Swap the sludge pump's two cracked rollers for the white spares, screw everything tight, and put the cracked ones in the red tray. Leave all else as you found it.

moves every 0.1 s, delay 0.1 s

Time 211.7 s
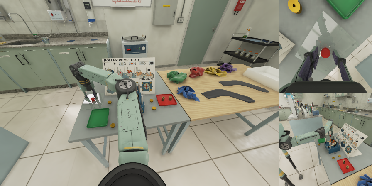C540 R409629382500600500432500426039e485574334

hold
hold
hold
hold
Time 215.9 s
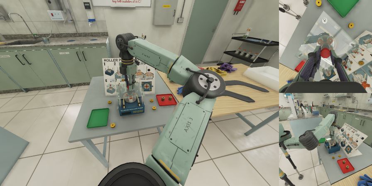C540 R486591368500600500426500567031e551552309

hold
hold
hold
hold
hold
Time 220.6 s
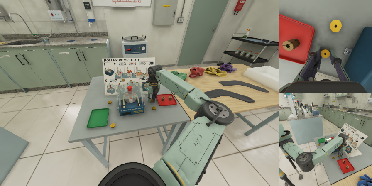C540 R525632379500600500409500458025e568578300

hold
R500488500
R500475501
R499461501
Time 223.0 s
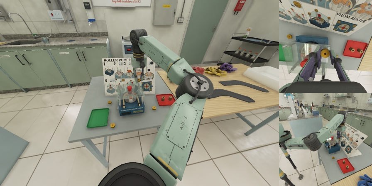C540 R500589385500600500597500526025e548557314

R500512500
R500507500
hold
hold
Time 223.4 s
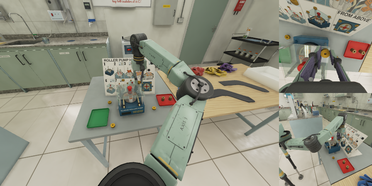C540 R500592385500600500597500526025e549559314

R500502500500525500500
R499502501500550500500
R499502501500560500500
R499501501500561500500
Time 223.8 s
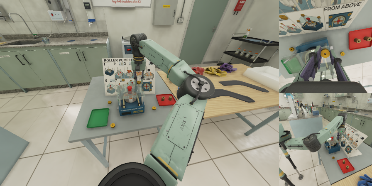C540 R500592385500600500595500470025e549557313

R500501501500562500500
R500501501500561500500
R500501501500561500500
R500501501500561500500
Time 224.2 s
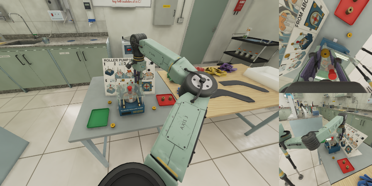C540 R500592385500600500535500406025e549553312

R500501501500561500500
R501501501500561500500
R501501501500561499500
R501501501500561499500
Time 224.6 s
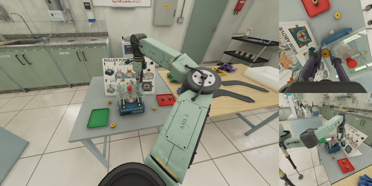C540 R500592385500600500449500414025e548548310

R501501500500561500500e499497500
R501501500500563500500
R501501500500561499500e500500500
R501501500500561499500e500501501
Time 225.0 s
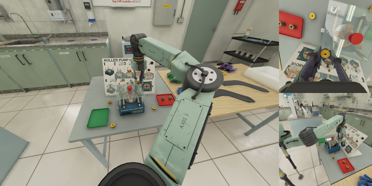C540 R500592385500600500401500486025e548547309

R501501500499562500500e500501501
R501501500500561500500e500501500
R501501499500560500500
R501501499500561500500e501501500
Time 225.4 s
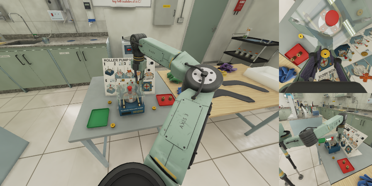C540 R500592385500600501428499569025e547546309

R500501499499562500500
R500501499499556500500e500501501
R500501499499538500500e501505502
R500501499499513500510
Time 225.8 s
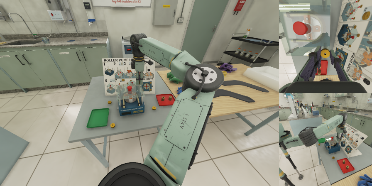C540 R500592385500600500496500600025e548547309

R500500499500479500509e501509505
R499499500500453500500
R500500500500441500500
R500500500500440500500
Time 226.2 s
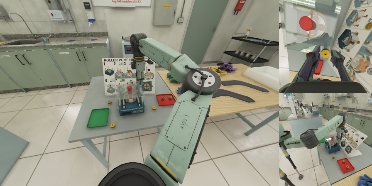C540 R500592385500600500446500584034e549551311

R500500500500438500500
R500500500500440500500
R500500500500440500500
R500500500500439500500
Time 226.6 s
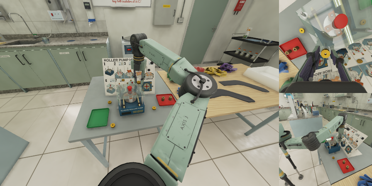C540 R500592385500600500400500508034e549555313

R500500500500440500500
R500500500500440500500e500498499
R500500500500439500500
R500500500500440500500
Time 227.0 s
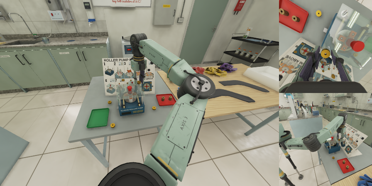C540 R500592385500600500431500428034e549557313

R500501500500440500500e500497499
R500500500500439500500
R500499500500439500500
R500500500500440500500e500500500
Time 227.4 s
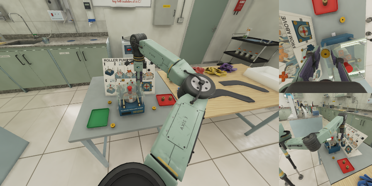C540 R500592385500600500503500400034e549556313

R500501500500440500500e500494498
R500500500500439500500
R500500500500439500500
R500500500500440500500e500498499
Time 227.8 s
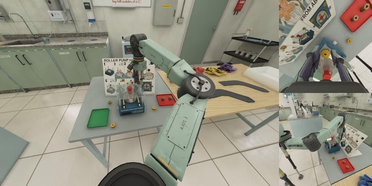C540 R500592385500600500585500448034e549558313

R500500500500438500500
R500499500500443500485e499501501
R500500500500464500500
R500500500500489500500
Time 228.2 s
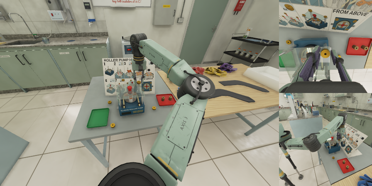C540 R500592385500600500598500522029e549557313

R500500500500521500500
R499500500500547500500
R499500500500559500500
R500500500500560500492
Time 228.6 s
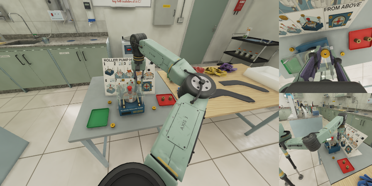C540 R500592385500600500595500468026e549555313

R500500500500560500500
R500500500500561500500
R500500501500562500500
R500500501500562500500
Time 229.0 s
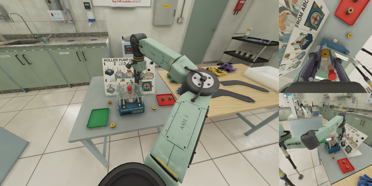C540 R500592385500600500535500406025e548551311

R500500501500561500500e497485495
R500500501500560500500
R500500501500560500500e499497499
R500500501500560499500
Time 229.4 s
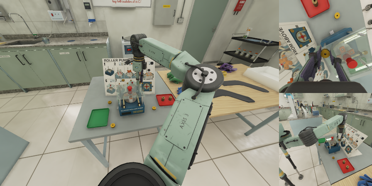C540 R500592385500600500448500415025e548547309

R500500501500560499500e500502501
R500500501500561500500e501502501
R501500501500562500500e501502500
R501500501500561500500e500501500
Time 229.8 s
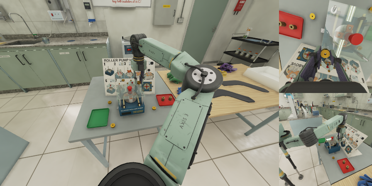C540 R500592385500600500401500486025e547547310

R501500500500562499500
R501500500500561499500e500501500
R501500500500561499500
R501500500500560499500e500502501
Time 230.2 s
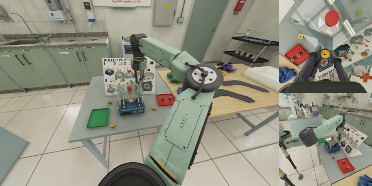C540 R500592385500600500421500561025e548546309

R501500500500560499500e501503501
R501500500500557500510
R501500500500537500509
R500500499499516500500
